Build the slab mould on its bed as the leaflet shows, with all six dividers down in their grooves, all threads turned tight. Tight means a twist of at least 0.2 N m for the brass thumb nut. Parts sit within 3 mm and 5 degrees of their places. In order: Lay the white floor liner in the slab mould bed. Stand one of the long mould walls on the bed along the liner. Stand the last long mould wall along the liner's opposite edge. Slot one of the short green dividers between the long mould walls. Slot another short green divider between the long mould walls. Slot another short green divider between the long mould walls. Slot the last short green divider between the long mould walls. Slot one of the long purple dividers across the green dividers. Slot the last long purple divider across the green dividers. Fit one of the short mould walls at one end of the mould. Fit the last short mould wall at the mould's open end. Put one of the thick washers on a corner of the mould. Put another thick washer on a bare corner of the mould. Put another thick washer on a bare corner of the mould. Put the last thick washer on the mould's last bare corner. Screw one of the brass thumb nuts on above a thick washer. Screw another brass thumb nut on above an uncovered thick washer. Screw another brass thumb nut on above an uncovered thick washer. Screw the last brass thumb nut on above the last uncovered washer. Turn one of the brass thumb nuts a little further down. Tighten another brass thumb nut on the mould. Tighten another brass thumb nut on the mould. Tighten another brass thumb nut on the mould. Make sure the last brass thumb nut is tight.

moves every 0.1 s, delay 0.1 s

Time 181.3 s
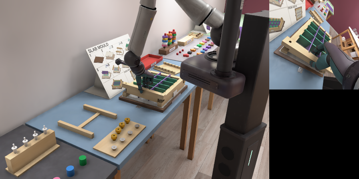C526 R512645553506600498552499585020t515529624i524564625m506564626r490543556l478541551e524510528

R501495500498500497500
hold
hold
hold
R501501500500500501500
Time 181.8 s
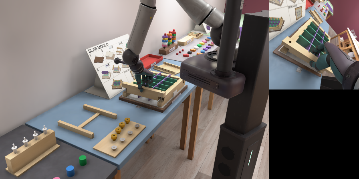C526 R512644553508600497552499585020t515529624i524564625m506564626r490543556l478541551e525510529

R501502500
R502504499500499501500
R502505499
hold
hold
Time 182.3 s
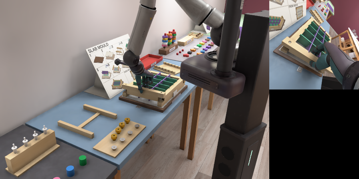C526 R512646553507600497551499586020t515529624i524564625m506564626r490543556l478541551e524511529

R501500500
Re498501495
hold
hold
hold
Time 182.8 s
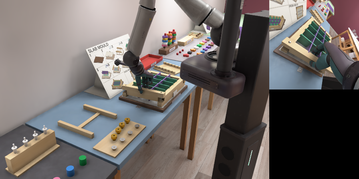C526 R512646553507600497551499586020t515529624i524564625m506564626r490543556l478541551e523511527

R502499499
hold
R503499500501500501500
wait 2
R502499500501500501500
hold
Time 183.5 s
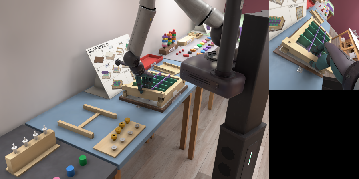C526 R512646553506600498551499586020t515529624i524564625m506564626r490543556l478541551e523511527

R503499499501500502500
R503499498501500502500
R502499498501500502500
R502499499501500502500
R501499499501500502500
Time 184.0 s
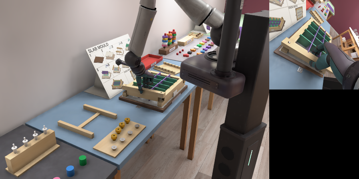C526 R512646553504600499551499586020t516529624i524564625m506564626r490543556l478541551e523511525

hold
hold
Rt500513496i499495499
hold
hold
R502497500501500502500
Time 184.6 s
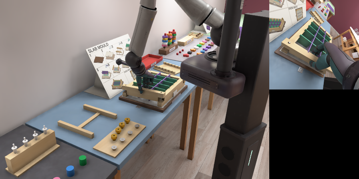C526 R512646553502600500551499586020t515530624i524564625m506564626r490543556l478541551e523511525

R503494500502500503500
R503492499502500504500
R503492499502500504500
hold
hold
